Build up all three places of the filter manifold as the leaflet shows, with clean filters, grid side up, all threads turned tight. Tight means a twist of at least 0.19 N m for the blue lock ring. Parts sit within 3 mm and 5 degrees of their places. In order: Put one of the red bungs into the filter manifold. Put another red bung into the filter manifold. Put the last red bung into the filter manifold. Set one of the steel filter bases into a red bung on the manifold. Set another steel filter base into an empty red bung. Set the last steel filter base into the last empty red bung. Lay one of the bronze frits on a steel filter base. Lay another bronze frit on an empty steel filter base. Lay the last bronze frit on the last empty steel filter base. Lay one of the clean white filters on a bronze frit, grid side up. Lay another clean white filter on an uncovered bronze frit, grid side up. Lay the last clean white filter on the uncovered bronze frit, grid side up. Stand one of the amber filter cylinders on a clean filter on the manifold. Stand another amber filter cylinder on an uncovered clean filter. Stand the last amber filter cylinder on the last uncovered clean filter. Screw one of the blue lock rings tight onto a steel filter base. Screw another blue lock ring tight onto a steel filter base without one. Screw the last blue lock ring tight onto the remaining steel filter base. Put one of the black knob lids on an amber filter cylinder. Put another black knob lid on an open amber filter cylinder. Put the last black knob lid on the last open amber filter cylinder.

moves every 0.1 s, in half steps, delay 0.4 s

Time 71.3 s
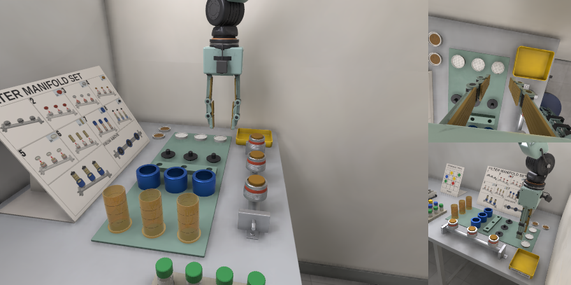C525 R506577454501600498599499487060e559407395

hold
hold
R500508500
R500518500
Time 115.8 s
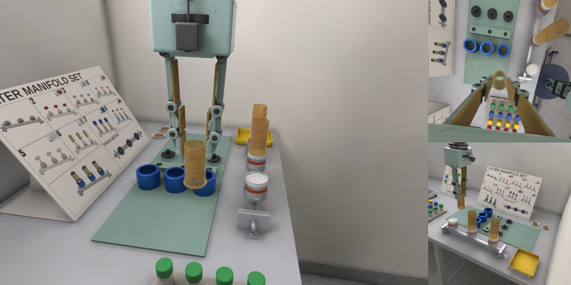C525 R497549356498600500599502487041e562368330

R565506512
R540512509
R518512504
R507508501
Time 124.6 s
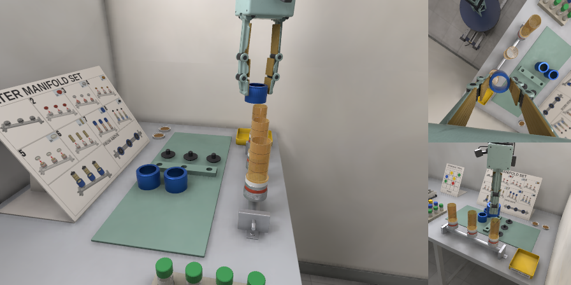C525 R530536419499600499409499459058e587366361

R500500500
hold
hold
R501508499
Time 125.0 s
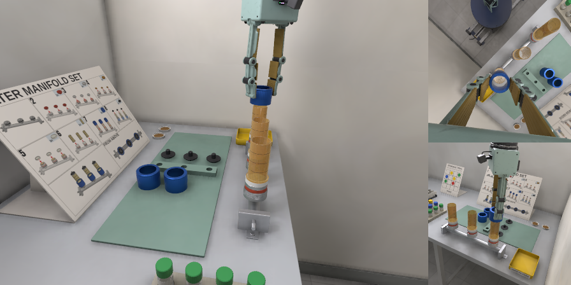C525 R532538421500600500412500453058e586367361

R501518499
R500534500
R500544500
R500548500
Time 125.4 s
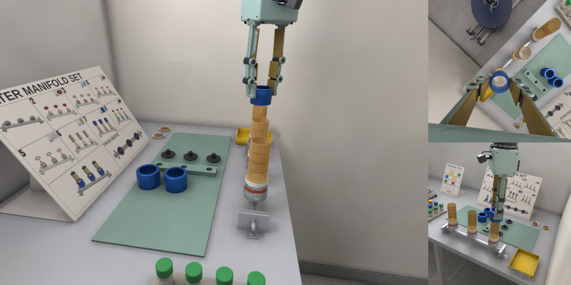C525 R532538421500600500412500453058e586367362

R500544500
R500538500
R499536499
R500536497
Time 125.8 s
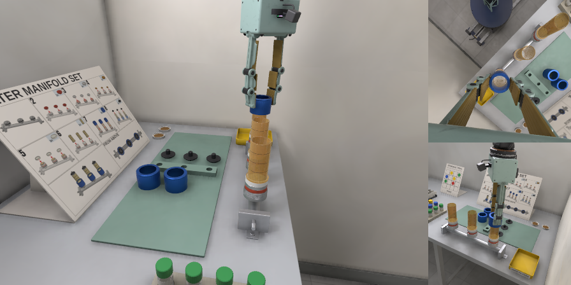C525 R533547421500600499412500453058e582371366

R500542500
R501542501
R500536500
R500532500
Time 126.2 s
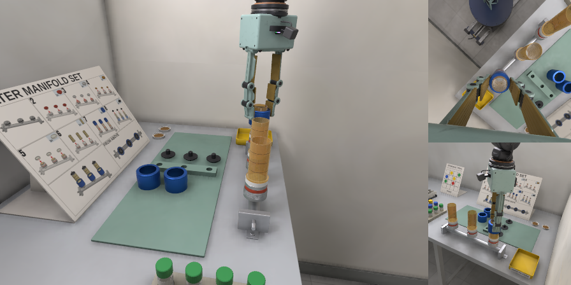C525 R532555421500600500412500453058e579375370

R499530501
R500528500
R501526499
R500518500
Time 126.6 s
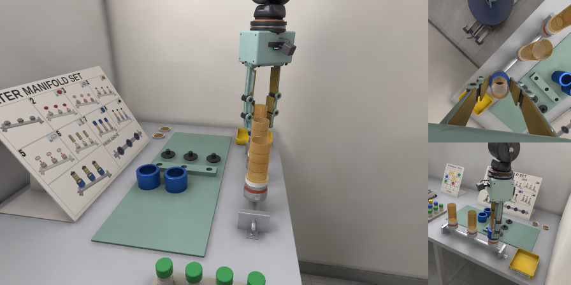C525 R532564421500600500412500453058e575380374

R500510500
hold
hold
R501504499500522500500
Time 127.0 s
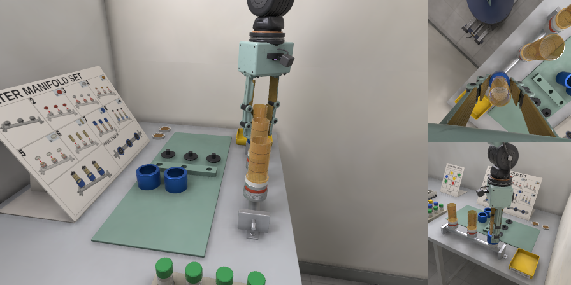C525 R532569421500600500412500453058e572383377

R500504500500548500500
R500504500500566500500
R501504499500576500500
R501504499500580500500
